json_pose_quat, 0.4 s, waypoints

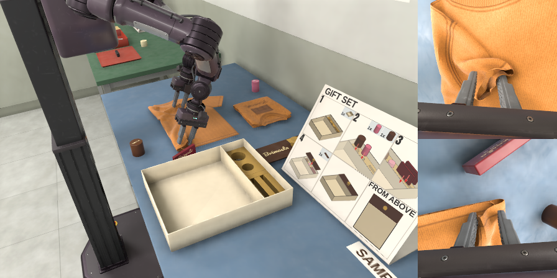R 279 -155 28, -42 1 -91, -91 1 42, 30. L 354 135 31, -43 1 -90, 90 -1 -43, 30. Base. Camera 3 -1191 706, 28 79 -54, 92 -39 -9
{"right": {"position": [0.279, -0.155, 0.028], "rotation": [0.149, 0.684, -0.696, -0.157], "gripper": 0.030}, "left": {"position": [0.354, 0.135, 0.031], "rotation": [0.157, -0.694, -0.686, 0.151], "gripper": 0.030}, "base": [0.000, 0.000, 0.000]}

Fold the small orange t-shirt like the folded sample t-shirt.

{"right": {"position": [0.368, -0.156, 0.043], "rotation": [0.027, 0.700, -0.713, -0.028]}, "left": {"position": [0.435, 0.138, 0.042], "rotation": [0.032, -0.711, -0.702, 0.030]}}
